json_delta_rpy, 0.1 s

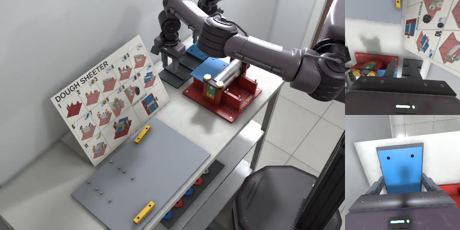R 621 -218 32, 0 0 -100, -98 18 0, 99. L 608 118 186, 0 0 -100, 99 -15 0, 36. Base. Camera 67 1038 1206, 32 -55 -77, -87 -50 0

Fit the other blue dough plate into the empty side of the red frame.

{"right": {"grip": 0.81}}
